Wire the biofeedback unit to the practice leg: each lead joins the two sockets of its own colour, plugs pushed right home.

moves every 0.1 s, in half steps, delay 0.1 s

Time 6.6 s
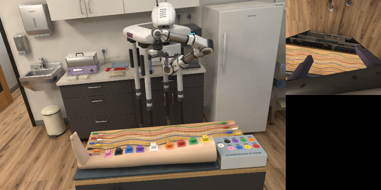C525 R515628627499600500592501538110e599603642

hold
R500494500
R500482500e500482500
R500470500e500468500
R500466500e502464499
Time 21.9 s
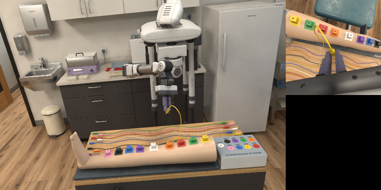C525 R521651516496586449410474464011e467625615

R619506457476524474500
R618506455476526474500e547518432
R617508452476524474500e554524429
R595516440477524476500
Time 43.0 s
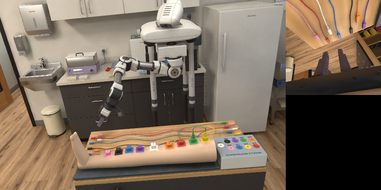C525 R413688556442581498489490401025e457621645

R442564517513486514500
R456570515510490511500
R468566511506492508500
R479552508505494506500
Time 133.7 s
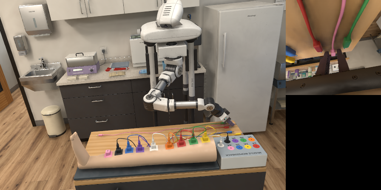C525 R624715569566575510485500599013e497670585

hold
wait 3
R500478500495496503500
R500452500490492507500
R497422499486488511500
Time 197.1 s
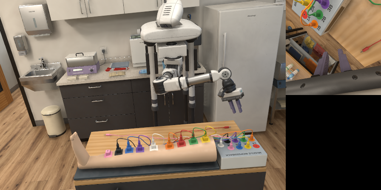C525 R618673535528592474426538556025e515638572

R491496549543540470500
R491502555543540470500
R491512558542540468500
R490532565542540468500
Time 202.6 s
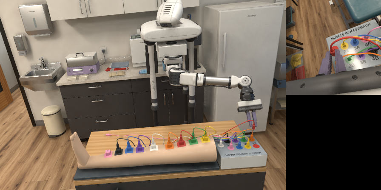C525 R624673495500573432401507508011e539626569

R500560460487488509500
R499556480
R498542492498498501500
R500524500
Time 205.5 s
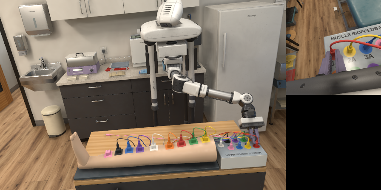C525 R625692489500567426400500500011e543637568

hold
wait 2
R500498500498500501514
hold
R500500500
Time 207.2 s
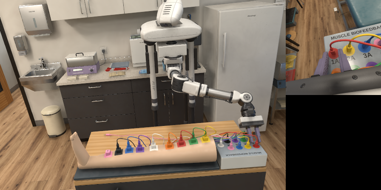C525 R625690491500566425400500500025e543636568

R487434573506494504500
R469432586512488512500
R447436593520482519500
R425448588524478522500
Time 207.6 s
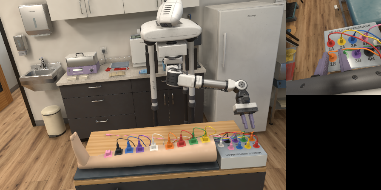C525 R621678506501571429400495494025e535627570

R408460581527478523500
R392478566527478523500
R383492553526480521500
R375504541523480520500
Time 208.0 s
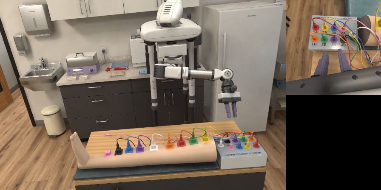C525 R602671522499582443404482477025e517617576

R374510535523482520500
R373512531522482518500
R373512531522482518500
R373514531520482519500
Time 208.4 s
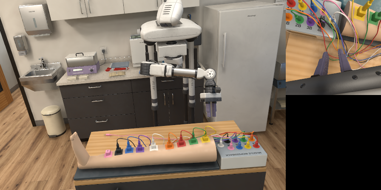C525 R576673529494589456411475461025e497614586

R375514530520482519500
R374514528520482517500
R375512530521482516500
R375514530520484519500
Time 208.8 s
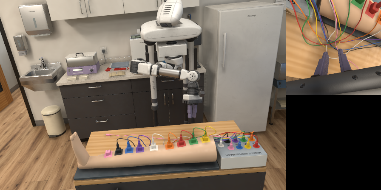C525 R550676535487594467421471446025e481614599

R376514529520484519500
R376514529520482519500
R375512530520482517500
R375512530520482517500
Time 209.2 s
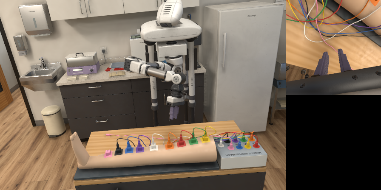C525 R524678542478595480432470433025e471614613

R375514530520482519500
R375514528520482519500
R375514528520482519500
R376514529520484519500
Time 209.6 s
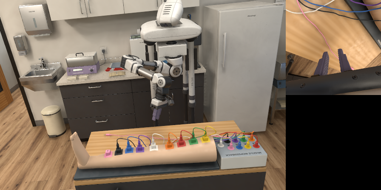C525 R498681548468594490445473421025e465613625

R376514529520484517500
R374512528520482517500e478520546
R375512530520482517500e478530542
R376514529520482519500e484518539
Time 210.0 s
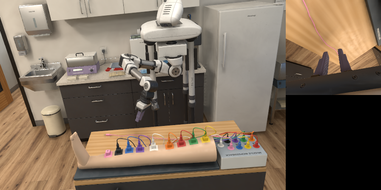C525 R472684554457590499458479411025e461614635

R378514528519482520500
R382514527518482518500
R388514526517484516500
R400520524516486514500
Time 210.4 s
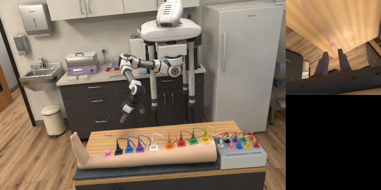C525 R450686560447585505470487405025e459616642

R414530520513488514500
R426546518512488512500
R436558516512490512500
R452566515509492509500
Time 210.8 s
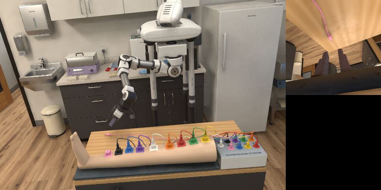C525 R429694565438578509481496402025e458617645

R465564510506494508500
R479552508504494505500
R488536503
R495518503501498502500
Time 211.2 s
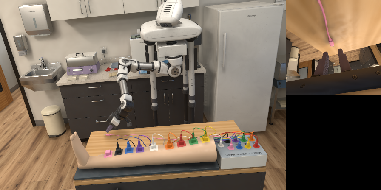C525 R423705567434575509486500401025e456623643

hold
hold
hold
R500510500
R500520500
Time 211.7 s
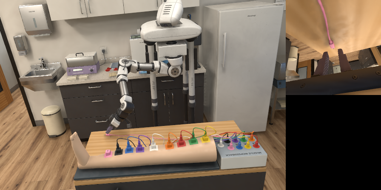C525 R422707567434574509486500401025e456625643

R500524500
R500520500
R499516498
R499514498
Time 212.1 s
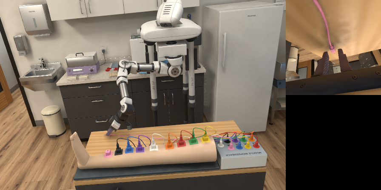C525 R422711567434574509486500401025e456627642

R500510500
hold
hold
R500500500500500500475
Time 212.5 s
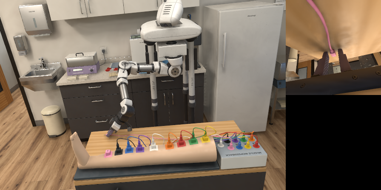C525 R422713567434574509486500401025e456628642

hold
hold
hold
hold
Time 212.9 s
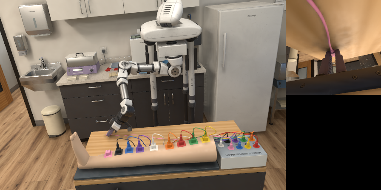C525 R422713567434574509486500401011e456628642

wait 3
R500476500496504495500
R501450497488510488500
R502422486477520480500
R506410471469528473500
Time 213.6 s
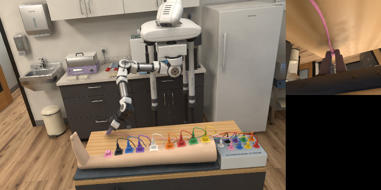C525 R422708567437577508483497401011e456626644

R511416446464532467500
R515432426459536462500
R517446412457538461500
R519454406457538461500
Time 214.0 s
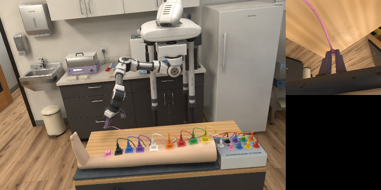C525 R424692557456590499459479411011e456623646

R520456408457536463500
R520456408456536464500
R518456409455538462500
R518456409457538461500
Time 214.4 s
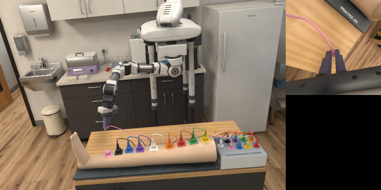C525 R428683538479595478431470434011e456628640

R518456409457538461500
R519456406457538463500
R519456406456538464500
R519460406456538464500
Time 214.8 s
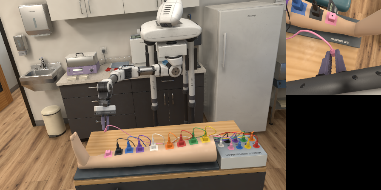C525 R432674519495588453409476465011e457634634

R517474403458536465500
R512492401465532468500
R509518413473522477500
R503538434485512487500
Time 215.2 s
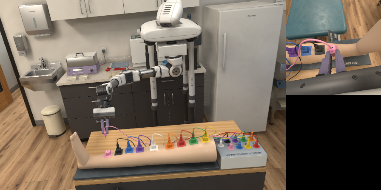C525 R436668499500571430400494494011e459641626

R500544464493506495500
R499536485
R499522498
hold
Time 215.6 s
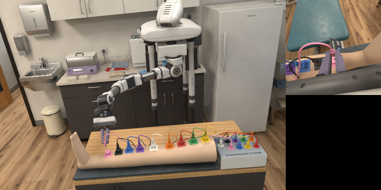C525 R436675489500566425400500500011e461647620

hold
hold
R504504505498500501500
R510512506497500499500
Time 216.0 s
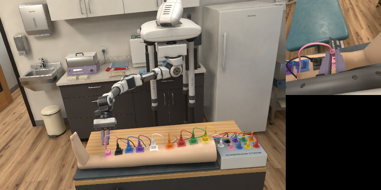C525 R436677489500566425400500500011e461648620

R507516505
R503518501
R502520499
R502522499
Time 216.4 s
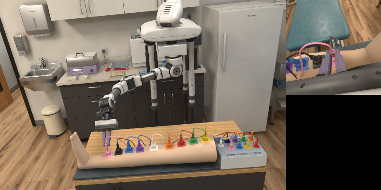C525 R437680490501565424400501500011e460650622

R500518500503500501500
hold
hold
hold
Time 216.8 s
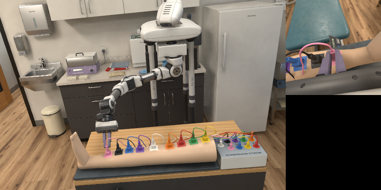C525 R437682490500565424400500500011e461651622

R501520497
R500532496504500500500
R500542496506500499500
R499544494507500501500
R499544494
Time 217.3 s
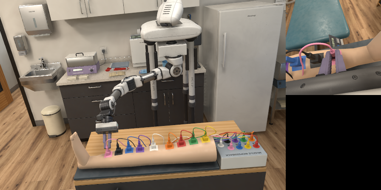C525 R437683490500565424400500500011e461651622

R499542494
R500528496505500497500
R499512498501500497500
R500504500
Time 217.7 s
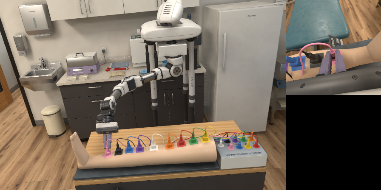C525 R437683490500565424400499500011e461652622

R500498500499500498500
hold
hold
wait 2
R500496500
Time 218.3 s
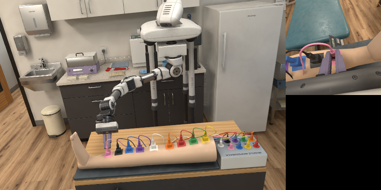C525 R437683490501565424400500500011e461652623

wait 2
R500498500500500500514
R500500500
hold
R500500500498500501500
hold
R500500504
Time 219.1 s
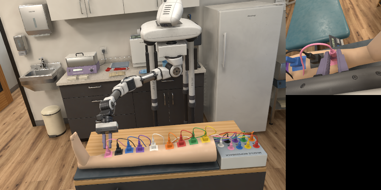C525 R437683490500565424400500500025e461651622

R499486516
R499470534
R499448556
R501436575
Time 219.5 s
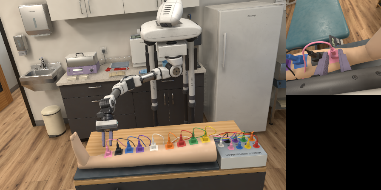C525 R437680493500565424400500500025e459650626

R500426591
R500424600
R498426601
R499432598
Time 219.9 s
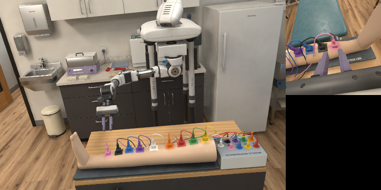C525 R437666511500564424400500500025e454644644

R499440585
R500452569
R501466548
R500478531
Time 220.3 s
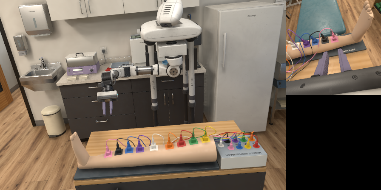C525 R437654529500565424400500500025e453639660

R499488516
hold
hold
hold
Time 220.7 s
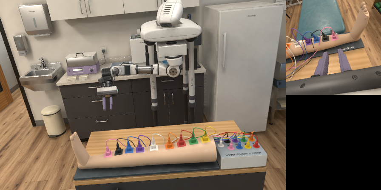C525 R437651533500565424400500500025e453638664

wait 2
R500502500
hold
R500502500
hold
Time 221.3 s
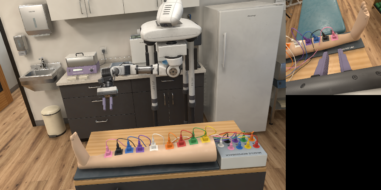C525 R437651533500565424400501500025e453638664

hold
hold
hold
hold
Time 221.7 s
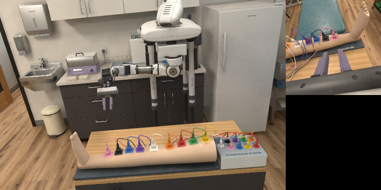C525 R437651533500565424400501500025e453638664

hold
hold
hold
hold
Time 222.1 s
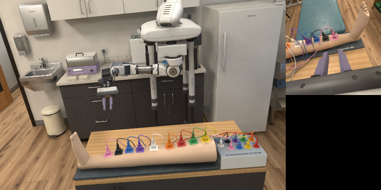C525 R437651533500565424400501500025e453638664

done
